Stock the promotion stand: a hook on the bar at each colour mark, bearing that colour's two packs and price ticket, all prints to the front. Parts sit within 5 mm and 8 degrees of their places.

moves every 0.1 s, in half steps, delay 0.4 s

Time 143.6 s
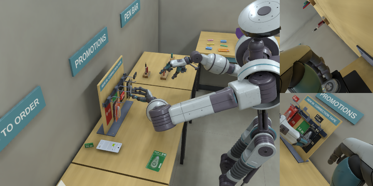C534 R540753681444583505419446478066t522499653i521616655m508555593e699757677 L475761637406491531469499405033t522474653i534420655m509420655e517707495

Li500491500m500490499
Lt500502500m500493499
Lt500499500
Lt500498500
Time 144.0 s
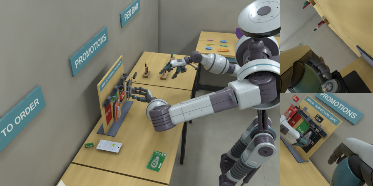C534 R540753681444583505419446478066t522499653i521616655m508555593e699757677 L475762637405491531469499405036t522475653i534418655m509418655e517707495

Lt500497500
hold
hold
L521500493t499501500i500498500m500498500
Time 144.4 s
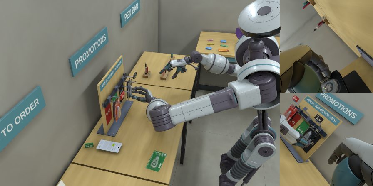C534 R540753681444583505419446478066t522499653i521616655m508555593e699757677 L475762637405491531469499405047t522477653i534410655m509410654e517707495

L546500484
L570498473497502497500e501498473
L583494460494502492500e498486465
L584488439487498485500e495466448
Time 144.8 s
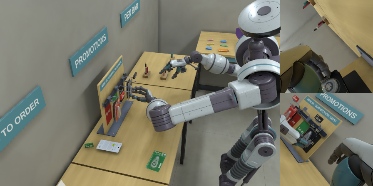C534 R540753681444583505419446478066t522499653i521616655m508555593e699757677 L475761637405491531469499405045t522475653i534410655m509410654e517707495

L578486419477494478500e493444441
L553478401466488475500e489412439
L529480389457486475500e489390445
L504482384450484477500e491374452
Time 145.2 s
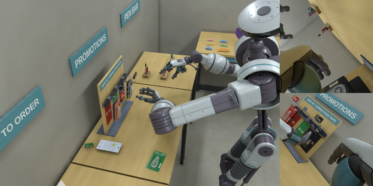C534 R540753681444583505419446478066t522499653i521616655m508555593e699757677 L490761630405496532468497405048t521476653i534408655m509408654e518706489

L482482383447482477500e497364463
L464484385449482475500e502362472
L454486386451480475500e512390462
L443488389456478474500e518422453
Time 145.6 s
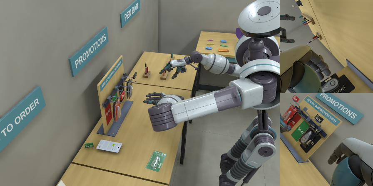C534 R540753680444582505419446478066t522499653i521616655m508555593e699757677 L500759608404518523473478406048t521476653i534408655m509408654e516690477

L433488394463478470500e520438450
L423496398473478465500e522454449
L416496402482476464500e524476443
L408496408497472463500
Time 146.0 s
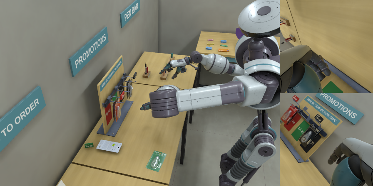C534 R540754681444582505419446478066t522499653i521616655m508555593e699757677 L493756583407537501478449417048t521476653i534408655m509408654e516665468

L405502411508468463500
L398506415521464464500
L394510423529460467500
L390520430536460474500e518532462
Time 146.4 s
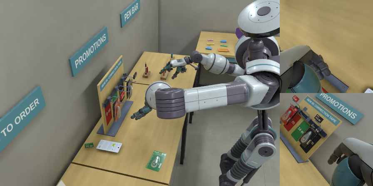C534 R540753681444582505419446478066t522499653i521616655m508555593e699757677 L477756561420557480477441423048t521476653i534408655m509408654e521655456

L387528438538464484500e512542470
L386534451537470494500e507554481
L388544461537476502500e500566492
L386548479536480509500e493570507
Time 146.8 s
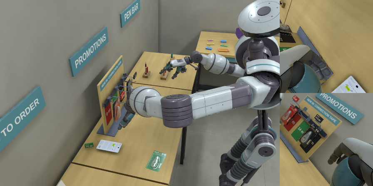C534 R540753681444583505419446478066t522499653i521616655m508555593e699757677 L457758544444578473486460410048t521476653i534408655m509408654e526656445

L392558493530482512500e486578526
L400562512519486512500e480578547
L410558521512488511500e477572561
L434552528506494508500e478558560
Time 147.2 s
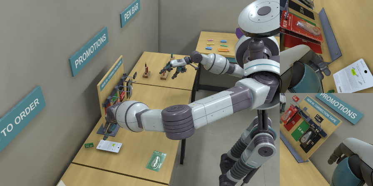C534 R540753681444583505419446478066t522499653i521616655m508555593e699757677 L432766534452587486505486401048t521476653i534408655m509408654e528667441

L457536522500498506500e484540548
L479516516499500504500
hold
hold
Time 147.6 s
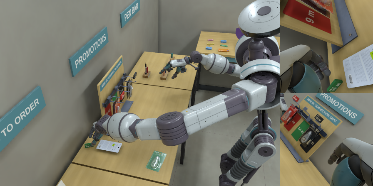C534 R540753681444583505419446478066t522499653i521616655m508555593e699757677 L412778537448585492516500401048t521476653i534408655m509408654e524683450

hold
hold
hold
hold
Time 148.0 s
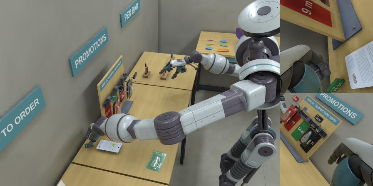C534 R540753681444583505419446478066t522499653i521616655m508555593e699757677 L407781539447584491516500401048t521476653i534408655m509408654e522689456

L500500503
hold
hold
hold
L497506500t500496500i500505500m500503500
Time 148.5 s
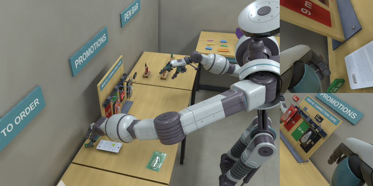C534 R540753681444583505419446478066t522499653i521616655m508555593e699757677 L408781539446584491516500401048t521476653i534408655m509408654e522689456

L497512500t500495500i500506500m500505500
L499516501t500495500i500507500
L497514503t500496500i500507500m500505500
L497512503t500496500i500507499m500505500
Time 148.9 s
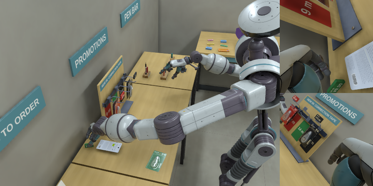C534 R540753681444583505419446478066t522499653i521616655m508555593e699757677 L407781539446584491516500401048t521476653i534408655m509408654e522689457

L497512503t500496500i500507499m500505500
L497512503t500496500i500506500m500505500
L499514501t500496500m500505500
L500514500t500496500i500504500m500505500
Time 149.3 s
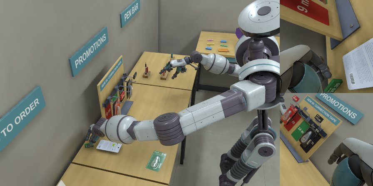C534 R540753681444583505419446478066t522499653i521616655m508555593e699757677 L407784540447584491516500401034t521470653i534417655m509414654e522691458

L500510500t500495500i500506500m500505500
L500504500t500495500m500505500
Lt500495500i500506500m500505500
L501502499t500495500i500506500m500505500
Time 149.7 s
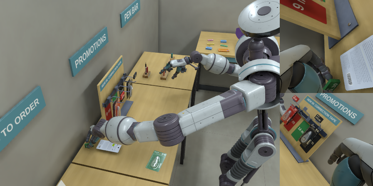C534 R540753681444583505419446478066t522499653i521616655m508555593e699757677 L406787540447584491516500401022t521465653i534424655m509421654e522694459

Lt500495500i500506500m500505500
Lt500495500m500505500
Lt500499500i499501499m500505500
Lt500495498i499504498m500501499
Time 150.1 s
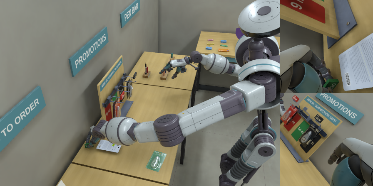C534 R540753681444583505419446478066t522499653i521616655m508555593e699757677 L406788540446584491516500401010t522459653i534431655m509427654e522695460

Lt501490497i499505498m499501498
hold
Lt501490497m499503498
L500496500500502500500i498506498m500504498
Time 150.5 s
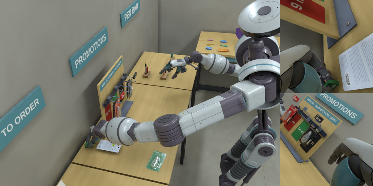C534 R540753681444583505419446478066t522499653i521616655m508555593e699757677 L407788540446584491516500401005t521459654i534434655m509432655e522695460

L503472500500504503500i498505498
L504442501500506508500t501493498m500503499e502460474
L511414503497514517500t501495499i499504499e506442459
L524404504493522524500m500502500
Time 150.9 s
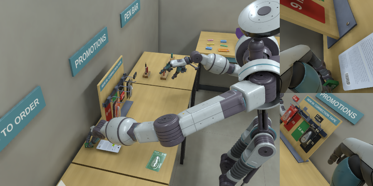C534 R540753681444583505419446478066t522499653i521616655m508555593e699757677 L407788540446584491516500401004t521457653i534434655m509430654e522695459

L537400505488532536500
L541390509484538546500e529438433
L550394509482540550500t502493498e534444433
L554396510485542553500m499503498
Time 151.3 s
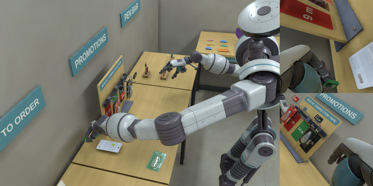C534 R540753681444583505419446478066t522499653i521616655m508555593e699757677 L408774540438579495508500400004t521457653i534434655m509430654e523687454

L558402512487542554500
L560404513488540555500
L560408516488538555500m500502499
L557412516488538555500
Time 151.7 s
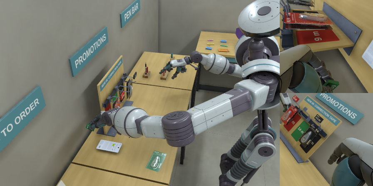C534 R540753681444582505419446478066t522499653i521616655m508555593e699757677 L417751543416554507484487402004t521457653i534435655m509430655e528675440

L554418516483538555500
L550422518478538554500e517422486
L547428518475540551500e511412497
L544430518475540551500e511412503
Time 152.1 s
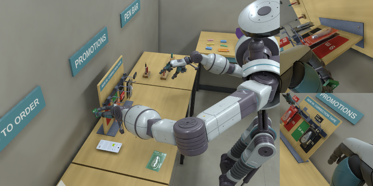C534 R540753680444582505419446478066t522499653i521616655m508555593e699757677 L429729546406519529467467412004t521457653i534434655m509430654e538672426

L541432518475540551500e510420507
L539434521477540550500e510442504
L536442521477540550500e510466498
L532438522478540551500e510480496
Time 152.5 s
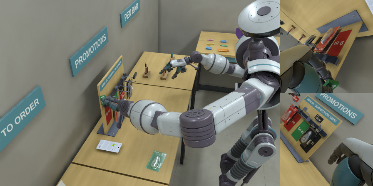C534 R540753681444583505419446478066t522499653i521616655m508555593e699757677 L441712550416489554462440430004t521457653i534434655m509430654e542658422

L530444524478540551500e504490499
L530446526478542551500t501496499i500503499m500501500e501498499
L529454528477542550500e496498504
L526452528475542551500e493494510
